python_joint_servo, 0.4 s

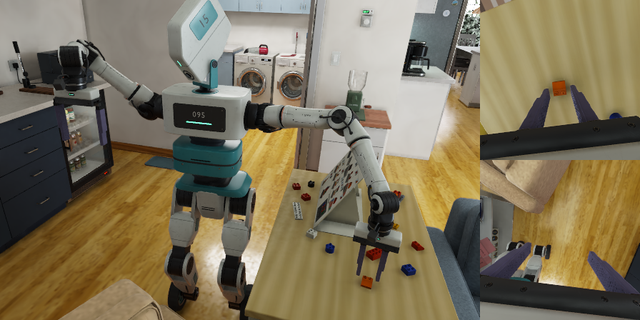R joints -21 135 40 97 -48 93 -147, 407 -303 393, 0 0 -100, 0 -100 0, 128. L joints -60 118 7 61 -43 54 140, 401 645 46, 0 0 -100, -21 -98 0, 47. Torso joints 349. Base. Camera 1327 422 812, -89 -20 -41, -23 97 3
right.servo_j([-0.372, 2.356, 0.695, 1.697, -0.834, 1.630, -2.571])
right.gripper.move(0.128)
left.servo_j([-1.053, 2.057, 0.128, 1.058, -0.743, 0.945, 2.438])
left.gripper.move(0.047)
torso.move(0.349)
base.move(0.000, 0.000, 0.000)

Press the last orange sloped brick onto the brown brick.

left.servo_j([-1.145, 2.059, 0.174, 1.020, -0.703, 0.917, 2.404])
left.gripper.move(0.038)
base.move(0.000, 0.000, 0.001)
